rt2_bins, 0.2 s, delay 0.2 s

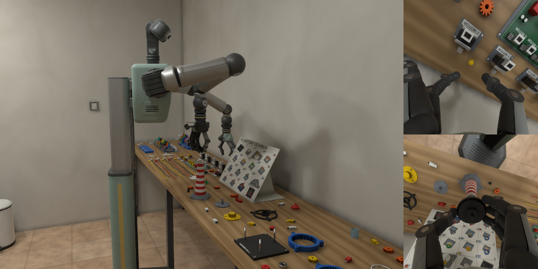R 285 9 265, -1 -1 -100, -57 82 0, 53, tips 0 -34 145, 23 29 146, 0 37 147, -23 30 146. L 523 577 108, 0 -1 -100, -70 72 -1, 41, tips 0 30 145, 23 -100 132, 0 -28 146, -23 -101 130. Base. Camera 122 -1697 602, 10 98 -15, 99 -10 -1

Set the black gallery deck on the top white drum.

0 128 128 128 128 128 128 178 128 128 128 128 128 128 128 128 128 128 128 128 128 128 128 128 128 128 173 128 128 128 128 128 128 128 128 128 128 128 128 128 128 128
